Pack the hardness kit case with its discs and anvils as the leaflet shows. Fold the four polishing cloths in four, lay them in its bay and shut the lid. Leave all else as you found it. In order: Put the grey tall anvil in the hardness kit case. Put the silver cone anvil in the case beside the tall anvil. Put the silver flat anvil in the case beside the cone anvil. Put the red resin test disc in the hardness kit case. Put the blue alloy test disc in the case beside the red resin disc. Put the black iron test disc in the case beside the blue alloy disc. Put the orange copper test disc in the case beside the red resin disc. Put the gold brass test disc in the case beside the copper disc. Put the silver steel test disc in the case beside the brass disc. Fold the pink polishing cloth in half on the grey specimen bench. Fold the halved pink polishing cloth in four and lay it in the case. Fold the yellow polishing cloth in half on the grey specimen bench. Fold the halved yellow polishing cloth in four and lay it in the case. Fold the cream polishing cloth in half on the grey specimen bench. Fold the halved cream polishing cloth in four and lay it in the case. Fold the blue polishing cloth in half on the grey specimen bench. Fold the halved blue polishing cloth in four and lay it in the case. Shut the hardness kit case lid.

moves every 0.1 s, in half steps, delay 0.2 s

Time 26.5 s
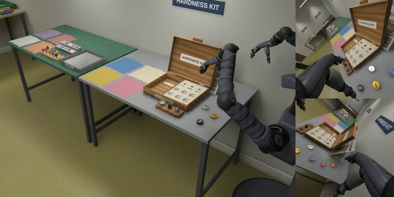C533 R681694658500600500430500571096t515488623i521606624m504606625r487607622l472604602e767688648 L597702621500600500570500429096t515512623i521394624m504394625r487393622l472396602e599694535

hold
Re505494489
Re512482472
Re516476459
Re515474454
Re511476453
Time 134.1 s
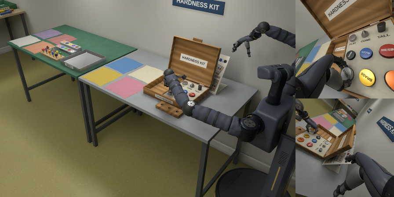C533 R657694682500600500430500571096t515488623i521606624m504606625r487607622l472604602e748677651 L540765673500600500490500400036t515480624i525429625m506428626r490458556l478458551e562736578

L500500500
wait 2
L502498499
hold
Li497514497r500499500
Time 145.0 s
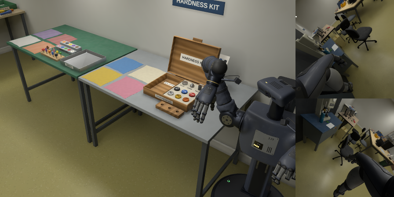C533 R570694508500600500440500420096t515488623i521606624m504606625r487607622l472604602e588677601 L632714433500600500579501561056t515489625i524418626m506418626r490460566l479461559e720705436

B509500500
B509500500
B509500500
B510500500
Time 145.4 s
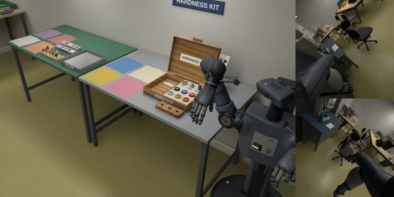C533 R567694505500600500440500420096t515488623i521606624m504606625r487607622l472604602e585677599 L629714430500600500579501561056t515489625i524418626m506418626r490460566l479461559e718705433

B511500500
B511500500
B511500500
B510500500
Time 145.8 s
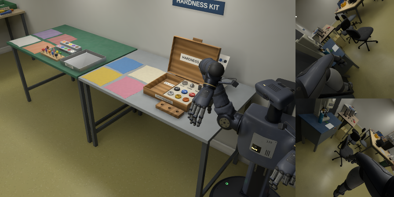C533 R565694501500600500440500420096t515488623i521606624m504606625r487607622l472604602e583677595 L627714427500600500579500561056t515489625i524418626m506418626r490460566l479461559e716705429

B510500500
B511500500
B511500500
B510500500
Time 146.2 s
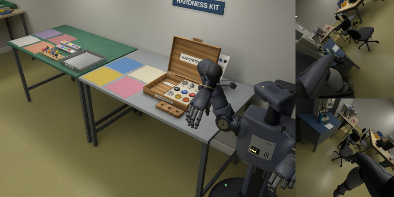C533 R562694498500600500440500420096t515488623i521606624m504606625r487607622l472604602e580677592 L624714423500600500579500561056t515489625i524418626m506418626r490460566l479461559e713705426

B510500500
B509500500
B509500500
B508500500
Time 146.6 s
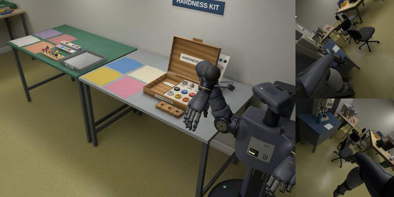C533 R559694493500600500440500420096t515488623i521606624m504606625r487607622l472604602e577677587 L621714419500600500579500561056t515489625i524418626m506418626r490460566l479461559e709705421

B508500500
B507500500
B506500500
B505500500
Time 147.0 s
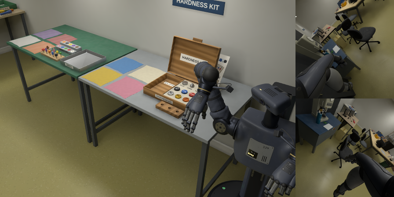C533 R557694491500600500440500420096t515488623i521606624m504606625r487607622l472604602e575677585 L619714416500600500579500561056t515489625i524418626m506418626r490460566l479461559e708705419

B505500500
B504500500
B503500500
hold
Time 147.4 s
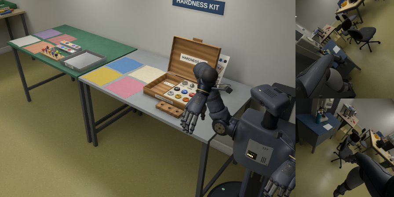C533 R555694489500600500440500420096t515488623i521606624m504606625r487607622l472604602e574677583 L618714414500600500579500561056t515489625i524418626m506418626r490460566l479461559e706705417

hold
hold
hold
hold
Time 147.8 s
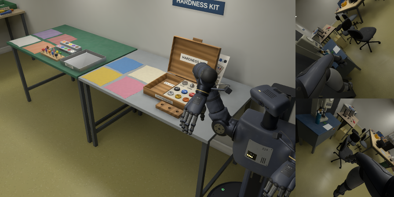C533 R555694488500600500440500420096t515488623i521606624m504606625r487607622l472604602e573677582 L617714414500600500579500561056t515489625i524418626m506418626r490460566l479461559e706705417

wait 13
B500500501
B500500510
B500500525
L502500499 B500500541
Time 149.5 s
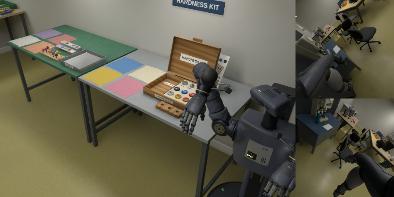C533 R555694488500600500440500420096t515488623i521606624m504606625r487607622l472604602e573677582 L617714414500600500579500561056t515489625i524418626m506418626r490460566l479461559e706705417

R503500497 L505500497 B500500554
R504498501 B502500569
B504500578
R501502490 B501500571
